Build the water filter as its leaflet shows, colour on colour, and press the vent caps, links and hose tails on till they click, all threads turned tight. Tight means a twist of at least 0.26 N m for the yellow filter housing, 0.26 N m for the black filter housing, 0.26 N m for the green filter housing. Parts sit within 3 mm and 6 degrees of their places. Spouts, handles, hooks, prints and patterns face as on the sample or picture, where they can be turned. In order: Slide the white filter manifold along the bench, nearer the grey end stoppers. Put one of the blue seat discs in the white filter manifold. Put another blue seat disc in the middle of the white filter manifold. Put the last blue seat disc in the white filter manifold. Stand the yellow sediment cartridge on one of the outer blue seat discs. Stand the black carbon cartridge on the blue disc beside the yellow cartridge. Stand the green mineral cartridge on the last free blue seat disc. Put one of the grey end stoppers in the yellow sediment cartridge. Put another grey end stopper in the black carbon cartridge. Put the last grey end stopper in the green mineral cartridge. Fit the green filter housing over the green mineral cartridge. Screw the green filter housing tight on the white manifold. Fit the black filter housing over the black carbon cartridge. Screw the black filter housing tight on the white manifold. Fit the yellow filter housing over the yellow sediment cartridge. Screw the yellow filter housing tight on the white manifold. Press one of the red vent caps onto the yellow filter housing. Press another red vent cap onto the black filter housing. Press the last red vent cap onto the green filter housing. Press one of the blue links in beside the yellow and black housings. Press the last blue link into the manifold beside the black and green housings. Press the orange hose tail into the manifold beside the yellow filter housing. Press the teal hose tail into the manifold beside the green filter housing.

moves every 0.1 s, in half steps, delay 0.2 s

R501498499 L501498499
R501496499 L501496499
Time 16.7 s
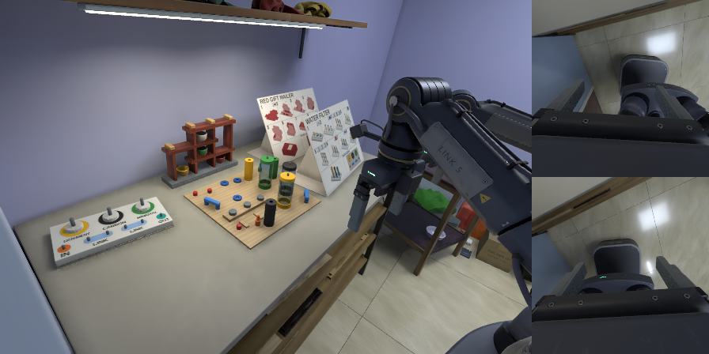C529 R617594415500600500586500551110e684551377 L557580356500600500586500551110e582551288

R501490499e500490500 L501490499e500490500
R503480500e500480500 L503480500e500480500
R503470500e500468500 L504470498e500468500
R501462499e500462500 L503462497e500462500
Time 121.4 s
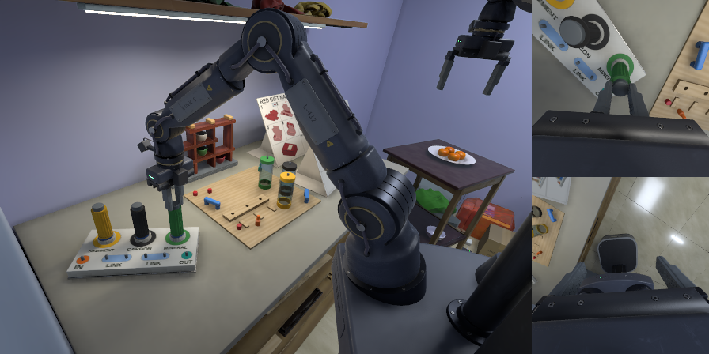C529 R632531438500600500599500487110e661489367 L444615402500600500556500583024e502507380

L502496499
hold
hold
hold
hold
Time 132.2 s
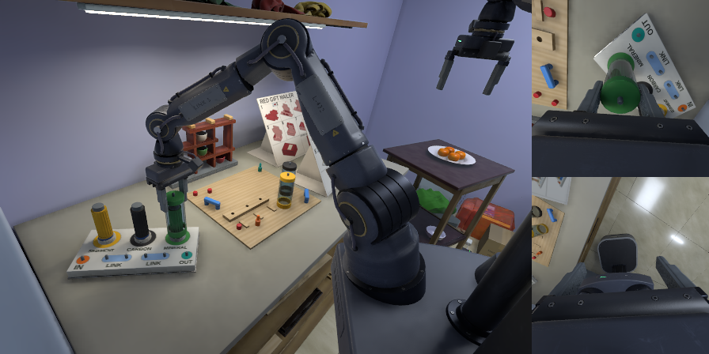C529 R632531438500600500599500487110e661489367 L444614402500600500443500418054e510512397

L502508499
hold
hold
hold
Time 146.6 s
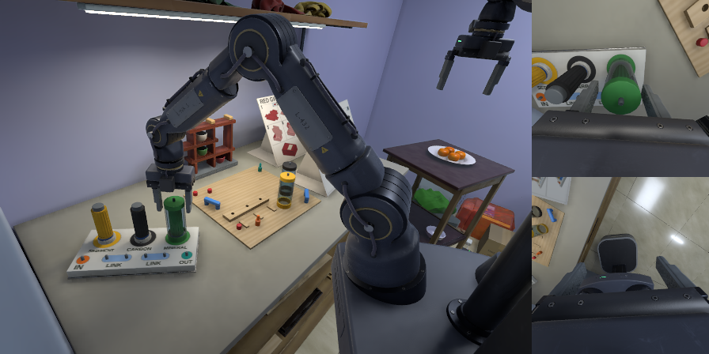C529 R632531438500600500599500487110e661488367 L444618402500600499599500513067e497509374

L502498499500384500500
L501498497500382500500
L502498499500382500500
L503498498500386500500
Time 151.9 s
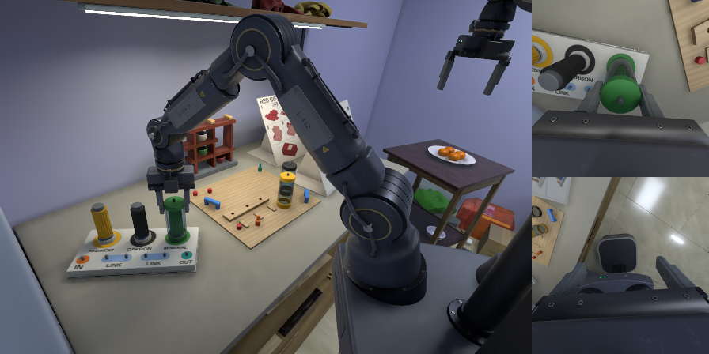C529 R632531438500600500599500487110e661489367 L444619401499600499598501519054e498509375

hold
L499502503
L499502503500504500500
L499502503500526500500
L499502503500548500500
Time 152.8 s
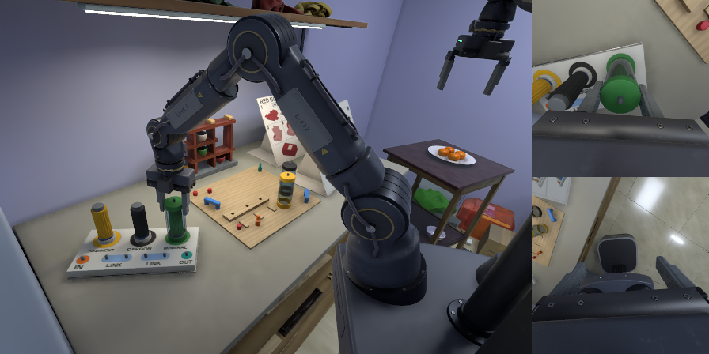C529 R632531438500600500599500487110e661488367 L444619401499600500598501483054e496509372

L502502503500510500500
L502502503500518500500
L502502503500516500500
hold
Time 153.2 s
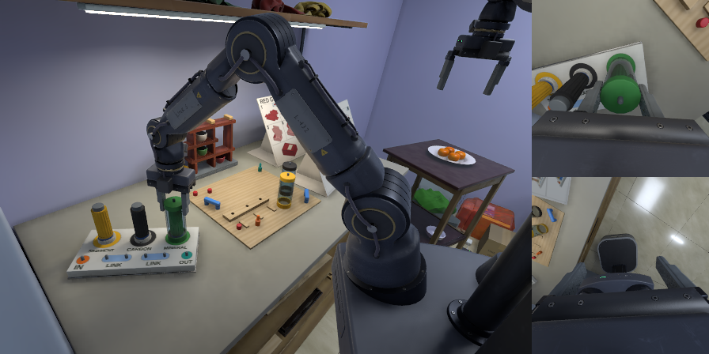C529 R632531438500600500599500487110e661488367 L444619401499600500598501478054e496509372

hold
L501502502500510500500
L502502503500518500500
L502502503500516500500
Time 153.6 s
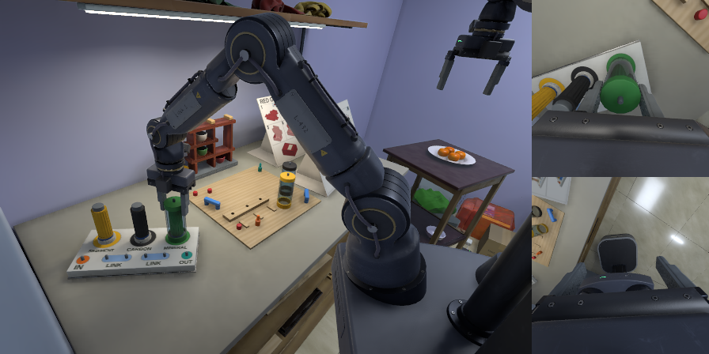C529 R632531438500600500599500487110e661488367 L444619401499600500596501474054e496509371

hold
hold
L502502503500510500500
L502502503500520500500
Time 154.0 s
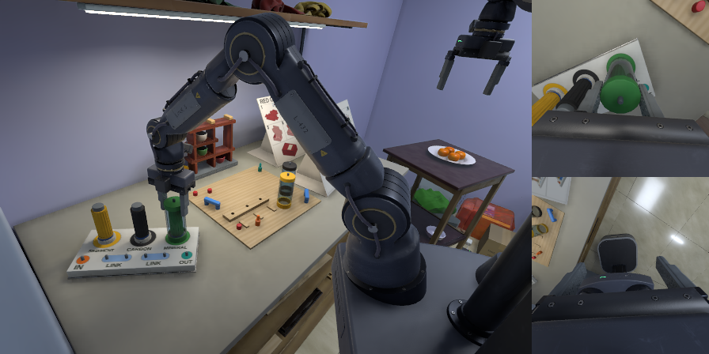C529 R632531438500600500599500487110e661488367 L444619401499600500594501466054e496509371

hold
hold
hold
L504502502500512500500
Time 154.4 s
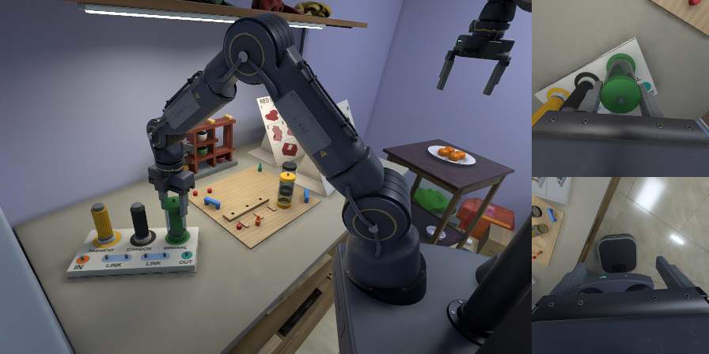C529 R632531438500600500599500487110e661488367 L444619401499600500591501458054e496509371

L504502502500520500500
L504502502500516500500
hold
L504502502500504500500
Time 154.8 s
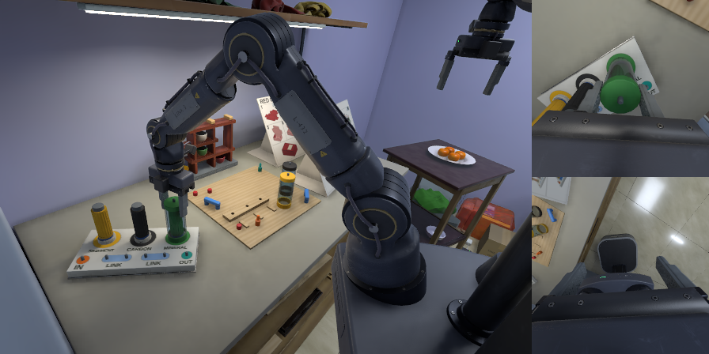C529 R632531438500600500599500487110e661488367 L444619401499600500588501453054e496509370

hold
L504502502500504500492
hold
hold
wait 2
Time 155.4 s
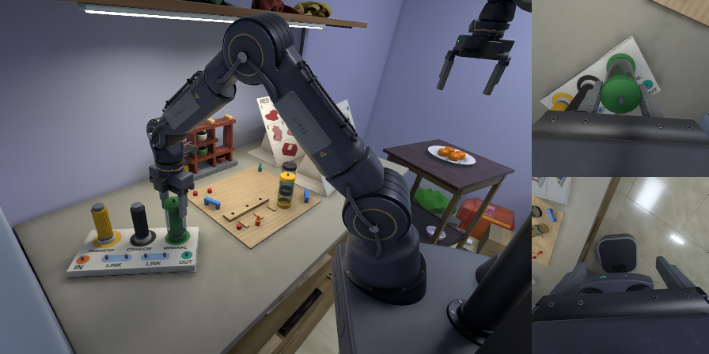C529 R632531438500600500599500487110e661488367 L444619401499600500587501450053e496509370

hold
hold
L504502502500512500500
L504502502500520500500
L504502502500516500500
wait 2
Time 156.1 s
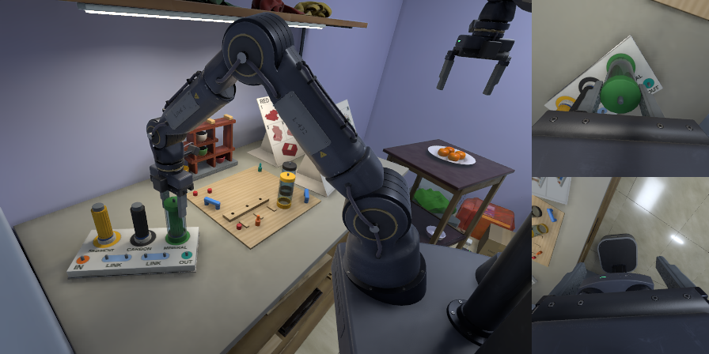C529 R632531438500600500599500487110e661488367 L444619401499600500583501444053e495509370

L504502502500514500500
L504502502500524500500
L504502502500526500500
hold
hold
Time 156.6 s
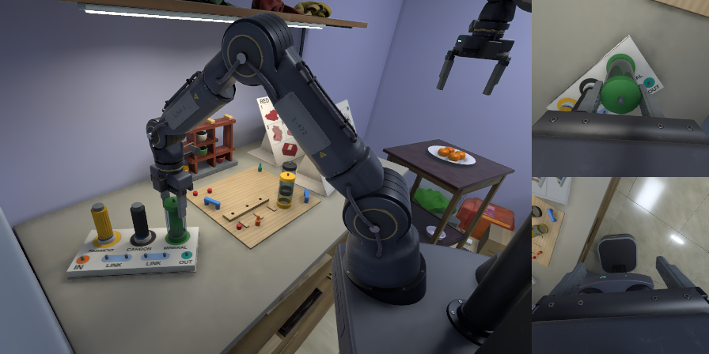C529 R632531438500600500599500487110e661488367 L444619402500600500581500441054e495509369

L503502501500518500523
hold
hold
hold
hold
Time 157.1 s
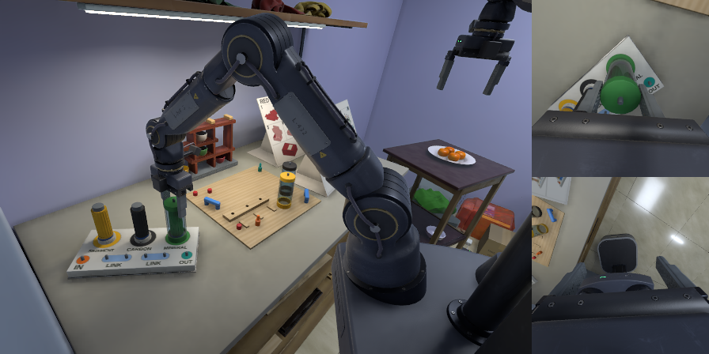C529 R632531438500600500599500487110e661488367 L444619402500600500579500439060e495510369

hold
L503494498
L502480499
L501464497
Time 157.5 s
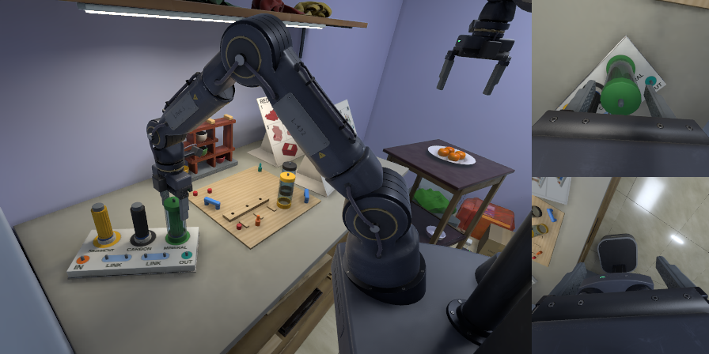C529 R632531438500600500599500487110e661488367 L444619402500600500575500434077e495510369

L502452496
L503450498
L512456507500494500500
L522468519500488500500
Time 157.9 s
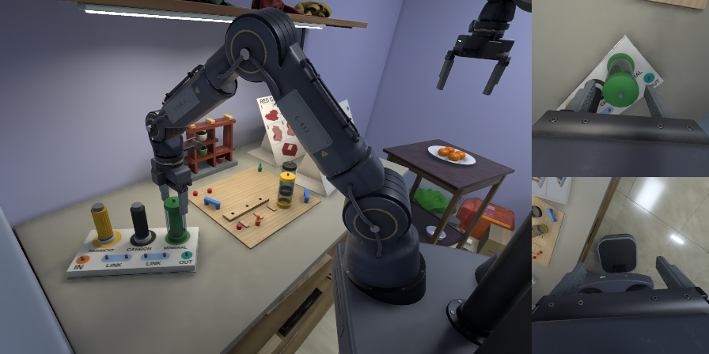C529 R632531438500600500599500487110e661488367 L444612402500600500575500434077e498506368

L545478537500478500500
L566482554500466500500
L586486572500456500500
L593490579500452500500
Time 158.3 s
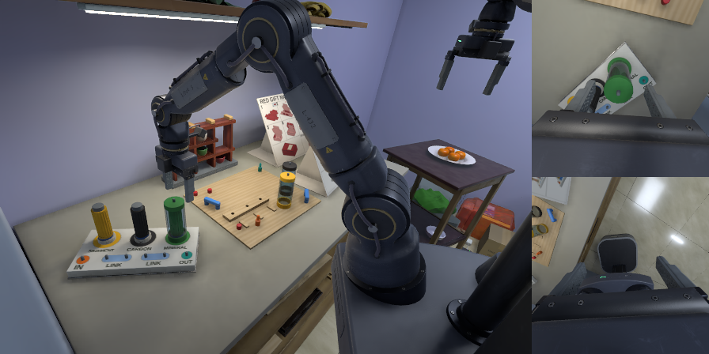C529 R632531438500600500599500487110e661488367 L451606408500600500583500444077e504502369

L599494585500450500500
L596496584500448500500
L597498586502448499500
L598500583502448499500
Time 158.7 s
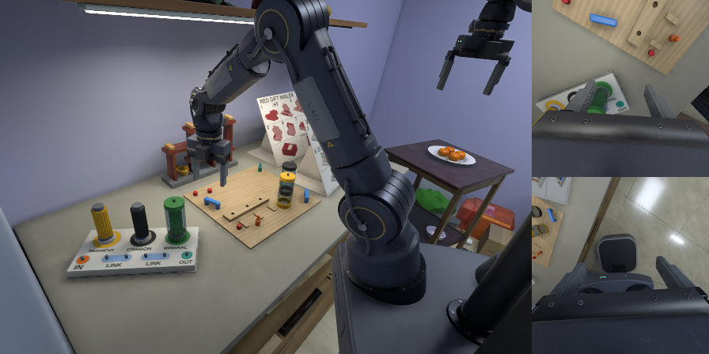C529 R632531438500600500599500487110e661488367 L467604423499600499596501470077e508500373

L597502582502448499500
L598502583502448499500
L600502587500448500500
L599502585500448500500
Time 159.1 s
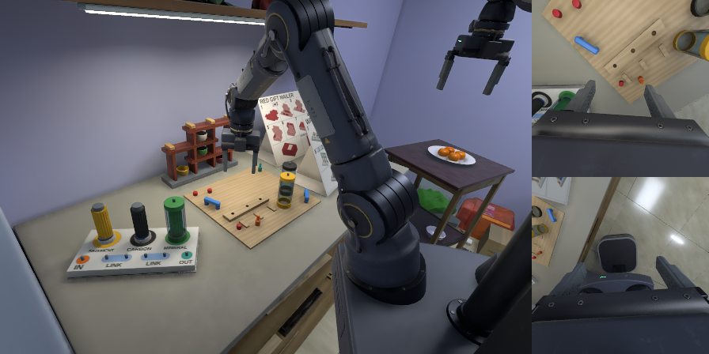C529 R632531438500600500599500487110e661488367 L488605441500600500600500507077e512501381

L599504585502446499500
L594504581502448499500
L589506577502452499500
L576506565500460500500e530528555
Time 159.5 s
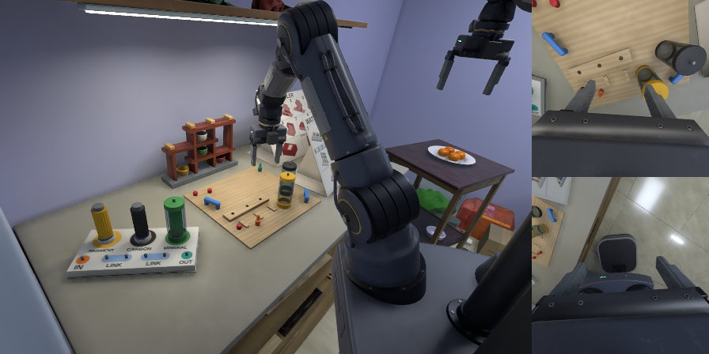C529 R632531438500600500599500487110e661488367 L508606459500600500590500543077e517504394

L566506554500466500500
L553508542502472499500
L536508528502482499500
L521508517500490500500
